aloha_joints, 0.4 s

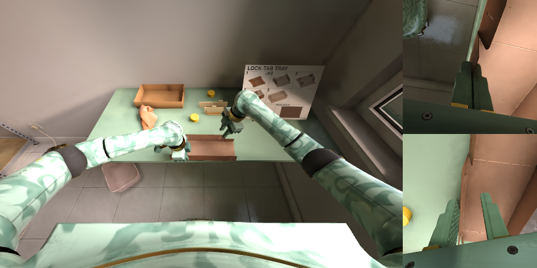R joints 49 21 -48 82 86 -105 -34, 519 -108 866, 6 26 -96, -95 -29 -13, 28. L joints 54 28 -81 95 81 -86 0, 417 74 799, 2 -18 -98, 100 -2 3, 0. Torso joints 366. Base. Head 0 54. Camera 129 0 1393, 58 0 -81, 0 -100 0
[0.951, 0.483, -1.405, 1.651, 1.416, -1.505, -0.009, 0.00, 0.854, 0.366, -0.845, 1.426, 1.505, -1.833, -0.589, 0.25, 0.366, 0.000, 0.000, 0.000, 0.001, 0.948]

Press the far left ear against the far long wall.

[0.950, 0.483, -1.405, 1.650, 1.415, -1.502, -0.011, 0.00, 0.784, 0.470, -0.807, 1.558, 1.496, -1.758, -0.903, 0.28, 0.366, 0.000, 0.000, 0.000, 0.000, 0.948]
